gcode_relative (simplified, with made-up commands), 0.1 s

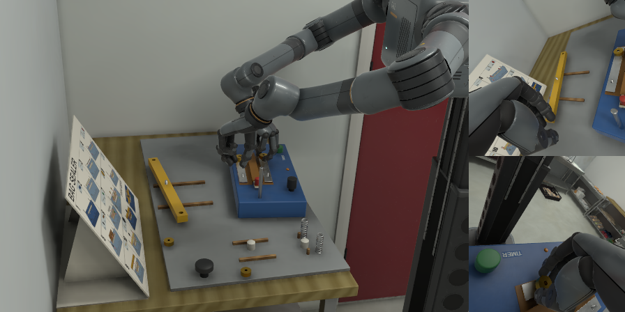R 430 -129 91, 0 0 -100, -71 70 0, 16, tips 16 29 123, 25 62 124, 6 61 124, -14 43 56. L 521 150 207, -1 0 -100, -82 57 1, 12, tips 16 -33 124, 25 -61 125, 6 -61 124, -13 -40 67. Base. Camera 591 1430 840, -4 -90 -44, -100 3 3

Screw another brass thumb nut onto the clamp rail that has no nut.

T1 G91 G1 X-0.1 Y0.1 Z-0.5 A0.1 B-0.2 C-11.0 S0.8
T2 G91 G1 X0.0 Y0.0 Z0.0 A0.0 B0.0 C0.0 S12.3
